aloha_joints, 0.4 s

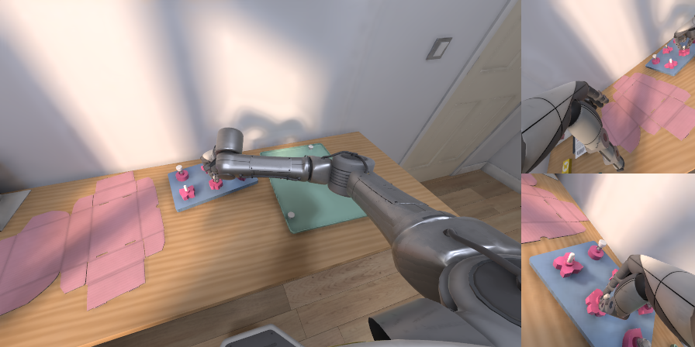R joints 59 30 -65 97 39 -66 48, 685 19 63, 0 0 -100, 86 51 0, 4, tips 16 35 134, 17 62 136, 7 47 72, -11 45 63. L joints -31 79 62 139 89 -86 33, 380 500 325, 0 0 -100, -100 0 0, 104, tips 9 10 133, 25 -112 135, 7 -113 135, -11 -113 131. Torso joints 655. Base. Head -15 44. Camera 133 -19 597, 69 -18 -70, -26 -97 0
[-0.541, 1.379, 1.078, 2.428, 1.552, -1.493, 0.583, 1.00, 0.009, 0.010, 0.133, 0.025, -0.112, 0.135, 0.007, -0.113, 0.135, -0.011, -0.113, 0.131, 1.035, 0.523, -1.126, 1.701, 0.683, -1.153, 0.840, 0.04, 0.016, 0.035, 0.134, 0.017, 0.062, 0.136, 0.007, 0.047, 0.072, -0.011, 0.045, 0.063, 0.655, 0.000, 0.000, 0.000, -0.259, 0.774]

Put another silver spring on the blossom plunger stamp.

[-0.541, 1.379, 1.078, 2.428, 1.552, -1.493, 0.583, 1.00, 0.009, 0.010, 0.133, 0.025, -0.112, 0.135, 0.007, -0.113, 0.135, -0.011, -0.113, 0.131, 1.036, 0.524, -1.126, 1.703, 0.684, -1.155, 0.840, 0.06, 0.016, 0.032, 0.135, 0.017, 0.064, 0.136, 0.007, 0.047, 0.072, -0.011, 0.045, 0.063, 0.655, 0.000, 0.000, 0.000, -0.259, 0.774]
